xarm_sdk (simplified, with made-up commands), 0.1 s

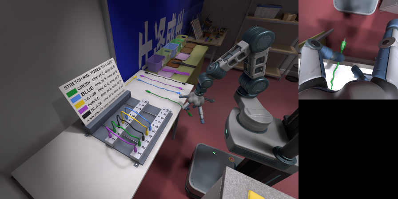R 404 -29 827, 14 -1 -99, 61 79 8, 32, tips 0 -26 127, 124 0 138, 0 25 128, -124 0 138. Base. Camera 384 711 1515, 31 -69 -66, -91 -42 1
arm.set_servo_cartesian([403.9, -29.1, 827.1, 175.6, 6.5, 141.7])
arm.set_gripper_position(169)
arm.move_thumb(0.0, -25.5, 127.3)
arm.move_index(123.8, 0.0, 138.4)
arm.move_middle(0.0, 25.4, 127.8)
arm.move_ring(-123.9, 0.0, 138.2)
base.move(0.0, 0.0, 0.0)

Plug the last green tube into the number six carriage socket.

arm.set_servo_cartesian([406.7, -29.4, 834.6, 176.6, 4.8, 141.8])
arm.move_thumb(0.0, -25.7, 127.3)
arm.move_index(124.0, 0.0, 138.6)
arm.move_middle(0.0, 25.4, 127.7)
arm.move_ring(-124.1, 0.0, 138.6)
base.move(0.0, 0.1, 0.0)
